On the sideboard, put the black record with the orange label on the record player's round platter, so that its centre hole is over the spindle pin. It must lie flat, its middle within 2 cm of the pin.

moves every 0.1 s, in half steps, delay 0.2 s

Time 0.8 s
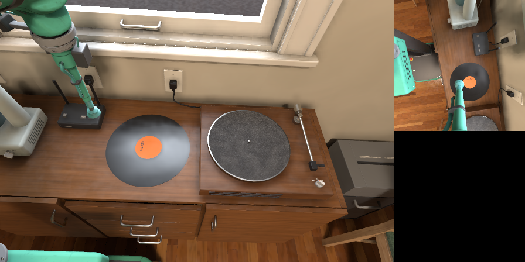C556 R441624342499600499503501600040e425517251

R541584516
R537586515
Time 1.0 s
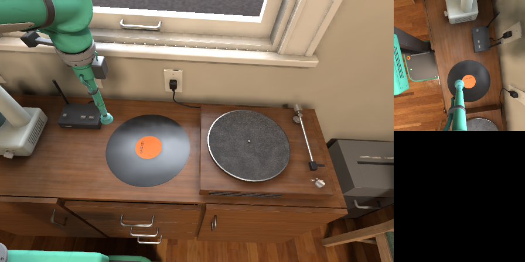C556 R448636344499600499503501600040e429521259

R537588515
R533590514
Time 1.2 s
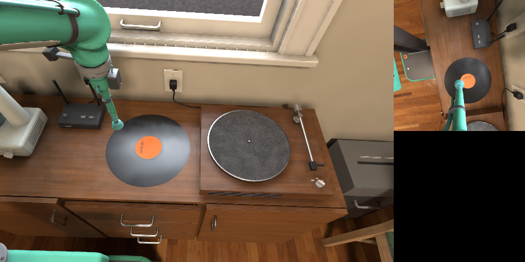C556 R451643346499600499503501600040e430523261

R530590512
R525588509
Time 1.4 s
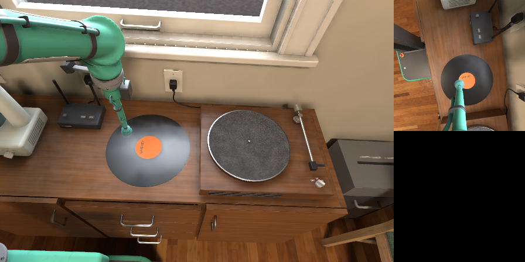C556 R455654348499600499503501600040e433527267

R519586507
R511574504
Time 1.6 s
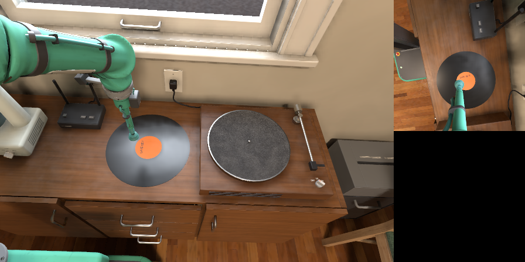C556 R458666349499600499503501600040e437534275

R506560500
R503536499
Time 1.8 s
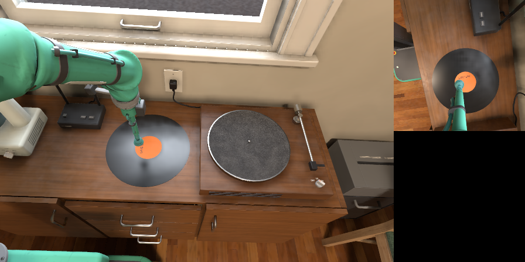C556 R460675350500600499503501600040e439538279

R501512498
hold
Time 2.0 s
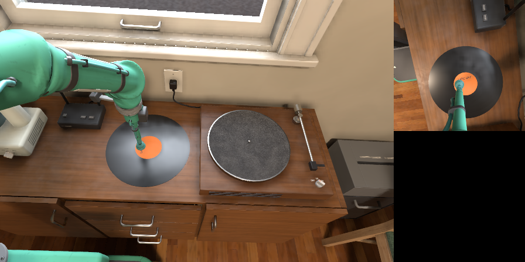C556 R460680350500600499503501600040e439539280

hold
hold
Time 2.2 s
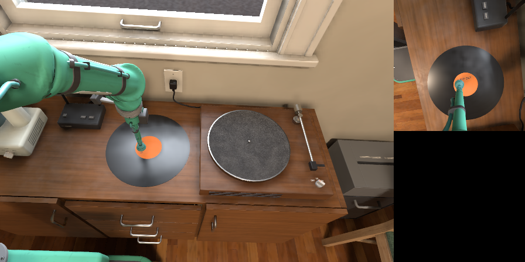C556 R460680350500600500503500600040e439540281

hold
hold
R501496498
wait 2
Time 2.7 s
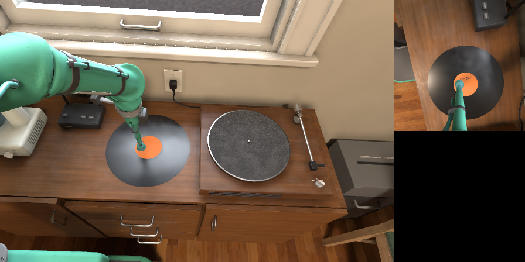C556 R460680350500600500503500600040e439540281

R499502497500500500460
R498518499
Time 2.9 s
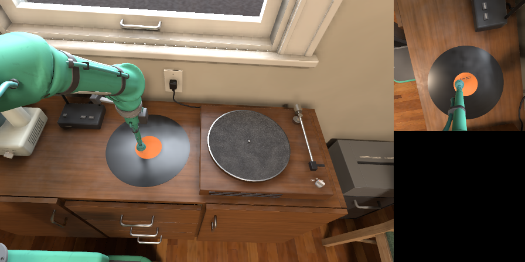C556 R460680350500600500503500600040e439540280

R498534499
R498536499
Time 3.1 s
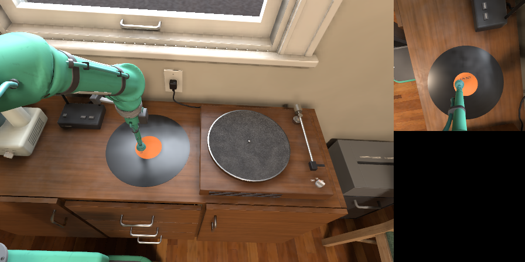C556 R460680350500600500503500600040e439540281

R500528500
R500520500
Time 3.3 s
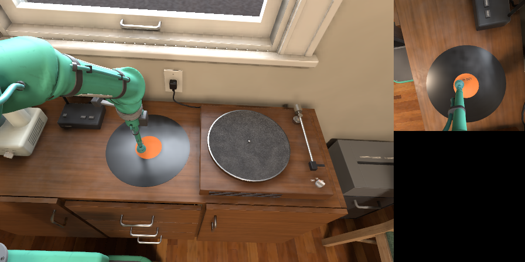C556 R460685350500600499503501600000e440543283

R501514498
R499508497
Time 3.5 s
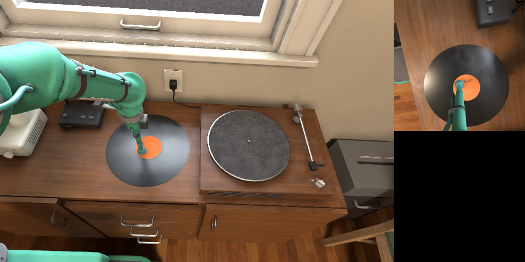C556 R460688350500600499503501600000e440544284

R501502498
R501486498
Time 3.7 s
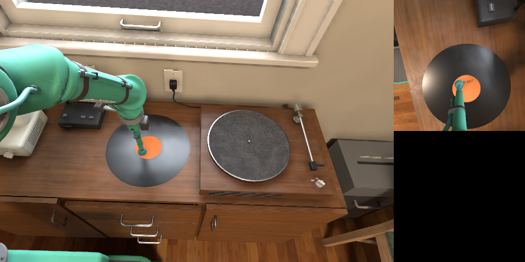C556 R460689350500600500503500600000e440545285

R501462498
R500432500
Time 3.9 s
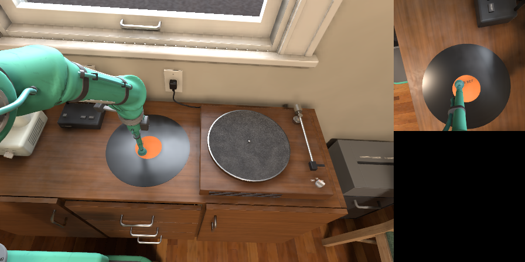C556 R460689350500600500503500600000e440545285

R502412501
R504400499
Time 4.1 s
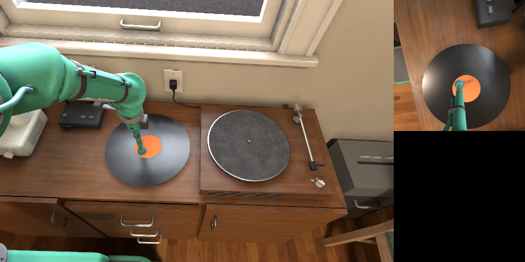C556 R460684350500600500503500600000e439541281

R511404498
R530430498
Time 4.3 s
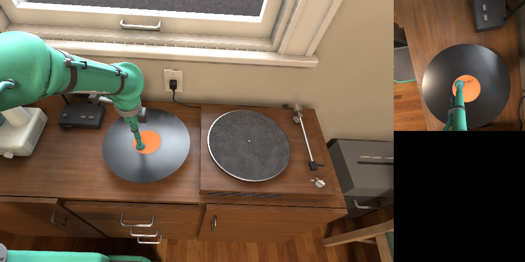C556 R460674350500600500503500600000e438536277

R547462499
R534486499
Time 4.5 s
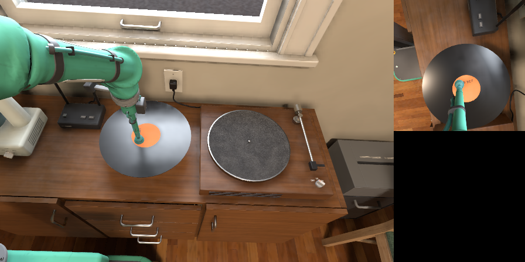C556 R461666350500600500503500600000e438534275

R513496500
hold
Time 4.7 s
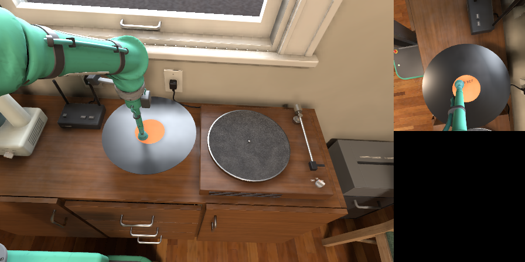C556 R466661350499600500503500600000e439533273

hold
hold
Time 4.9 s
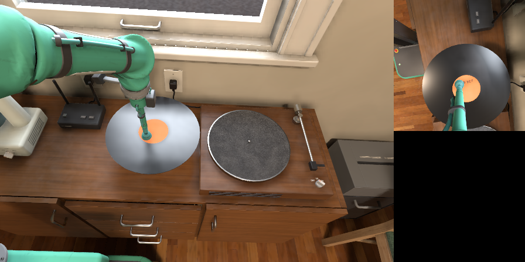C556 R467661350500600499503501600000e440533274

hold
R502498501
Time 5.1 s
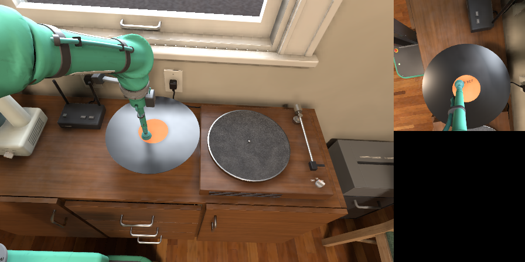C556 R467661350500600500503500600000e440533274

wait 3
R532498499
R567498496
R593500495
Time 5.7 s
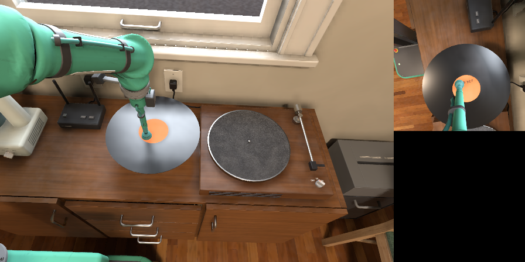C556 R468661350500600500503500600000e441533274

R605500497
R609498496
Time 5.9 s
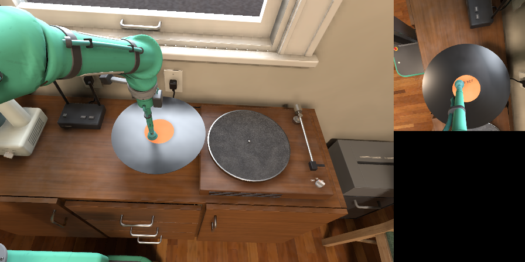C556 R474661349499600499503501600000e443534274

R609498496501500496500
R609498496
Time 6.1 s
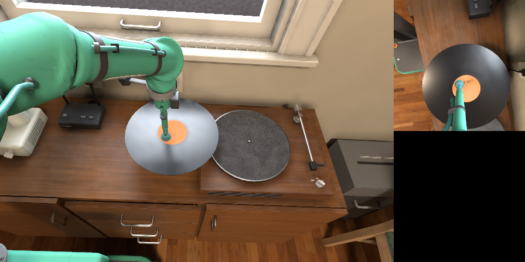C556 R486661349499600499503501600000e449536275

R610498494
R609498496
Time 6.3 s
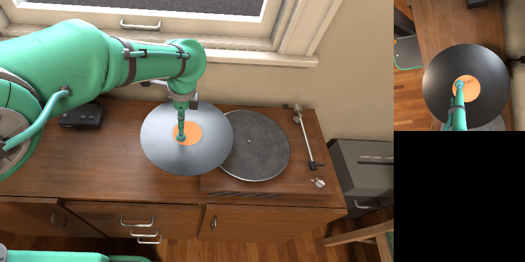C556 R501661348499600500503500600000e458541276

R609500496
R609500496
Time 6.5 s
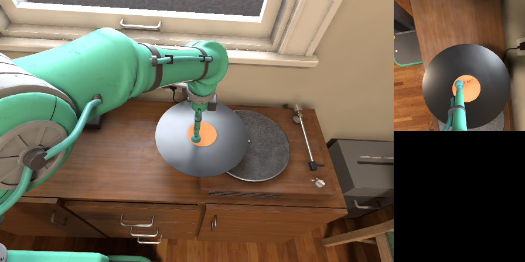C556 R510661348499600500503500600000e461543277

R608500495
R598506494
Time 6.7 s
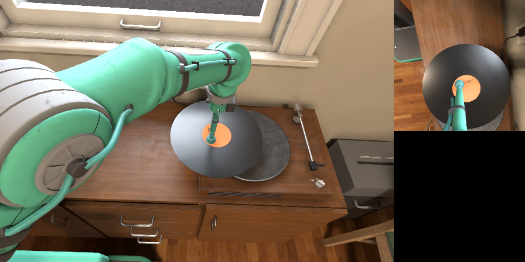C556 R522661347499600499503501600000e467548278

R584516496
R560524498
